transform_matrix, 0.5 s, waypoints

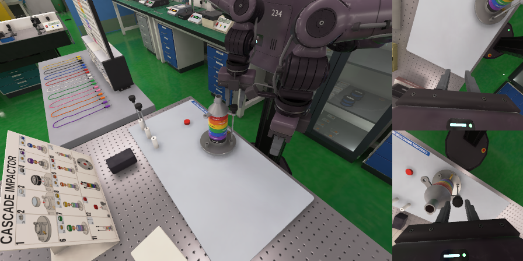R 335 75 247, 0 0 -100, -58 81 0, 35. L 390 299 263, 0 0 -100, -91 -41 0, 35. Base. Camera 728 465 652, -36 -62 -70, -82 56 -7
right matrix: -0.811 -0.585 0.004 0.335 -0.585 0.811 0.001 0.075 -0.004 -0.001 -1.000 0.247; gripper: 0.035
left matrix: 0.412 -0.911 0.001 0.390 -0.911 -0.412 0.000 0.299 0.000 -0.001 -1.000 0.263; gripper: 0.035
base: 0.000 0.000 0.000

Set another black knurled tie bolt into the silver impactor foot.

right matrix: -0.626 -0.780 0.007 0.363 -0.780 0.626 0.002 0.045 -0.005 -0.004 -1.000 0.330; gripper: 0.046
left matrix: 0.412 -0.911 0.002 0.389 -0.911 -0.412 0.000 0.299 0.001 -0.002 -1.000 0.263
